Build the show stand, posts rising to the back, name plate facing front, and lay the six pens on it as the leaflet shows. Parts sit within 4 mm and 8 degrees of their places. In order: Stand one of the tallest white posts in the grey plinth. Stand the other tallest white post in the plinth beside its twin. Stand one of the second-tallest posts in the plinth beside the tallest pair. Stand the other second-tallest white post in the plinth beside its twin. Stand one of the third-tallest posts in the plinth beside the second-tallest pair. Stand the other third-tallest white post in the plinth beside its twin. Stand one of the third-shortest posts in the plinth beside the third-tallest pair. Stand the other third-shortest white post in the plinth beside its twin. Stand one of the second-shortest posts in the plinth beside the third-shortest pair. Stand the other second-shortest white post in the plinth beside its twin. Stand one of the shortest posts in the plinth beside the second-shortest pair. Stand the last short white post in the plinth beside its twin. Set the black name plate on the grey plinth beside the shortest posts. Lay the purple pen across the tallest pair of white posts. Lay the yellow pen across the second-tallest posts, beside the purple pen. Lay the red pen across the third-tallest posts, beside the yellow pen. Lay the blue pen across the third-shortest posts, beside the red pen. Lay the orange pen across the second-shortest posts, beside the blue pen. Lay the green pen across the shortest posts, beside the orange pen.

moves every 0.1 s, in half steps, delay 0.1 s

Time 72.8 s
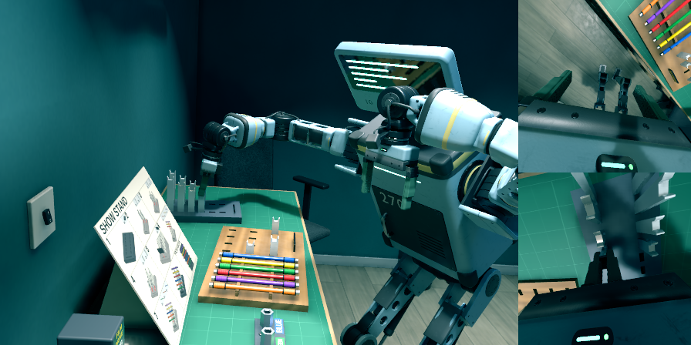C515 R459629631479598498491500600009e526574685 L577579499500600500448500585110e634543451

hold
R501502502
R501488502
R500486500
hold
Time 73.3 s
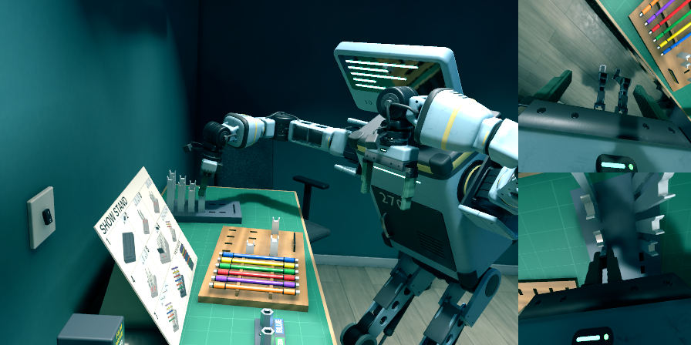C515 R459627631480598498490500600009e526574685 L576580499500600500448500585110e634543451

hold
hold
hold
R503502501501500502500
R503506501
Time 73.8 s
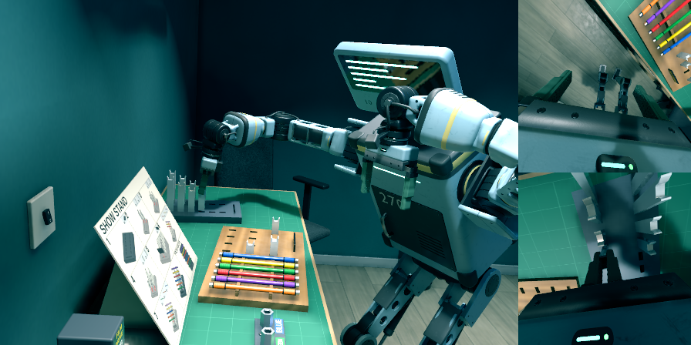C515 R459627631479598499490499600009e526574685 L576579499500600500448500585110e634543451

R501510502501500502500
R500510500
R500512500
R500512500
